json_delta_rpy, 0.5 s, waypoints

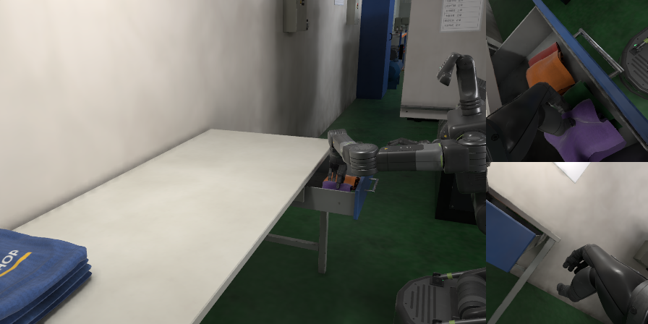R 367 -469 739, 71 2 -71, 71 0 71, 34, tips 15 22 124, 21 72 126, 4 72 125, -12 71 122, -27 74 109. L 540 -43 714, 0 41 -91, 0 91 41, 6, tips 14 -29 125, 21 -48 125, 4 -50 127, -12 -46 121, -28 -49 110. Base. Camera 243 1595 1405, 39 -86 -33, -91 -41 -3

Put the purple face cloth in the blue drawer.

{"right": {"position": {"x": 0.2, "y": 0.0, "z": -0.4}, "rotation": {"roll": -0.1, "pitch": -0.6, "yaw": 0.0}, "thumb": {"thumb_x": -0.1, "thumb_y": 0.1, "thumb_z": 0.0}, "index": {"index_x": 0.0, "index_y": -0.1, "index_z": 0.0}, "middle": {"middle_x": 0.0, "middle_y": 0.0, "middle_z": -0.4}, "ring": {"ring_x": 0.3, "ring_y": -0.7, "ring_z": -0.5}, "little": {"little_x": -0.1, "little_y": 0.1, "little_z": 0.0}}, "left": {"position": {"x": -1.4, "y": -9.4, "z": -4.1}, "rotation": {"roll": -1.9, "pitch": 0.1, "yaw": 0.0}, "grip": 0.01, "thumb": {"thumb_x": 7.2, "thumb_y": -47.8, "thumb_z": -24.2}, "index": {"index_x": -2.8, "index_y": 23.0, "index_z": -12.0}, "middle": {"middle_x": 0.7, "middle_y": 14.4, "middle_z": -8.2}, "ring": {"ring_x": 0.8, "ring_y": 3.9, "ring_z": -2.0}, "little": {"little_x": 0.1, "little_y": -0.4, "little_z": 0.0}}, "base": {"forward": 0.4, "left": -0.1, "turn_left": 0.0}}
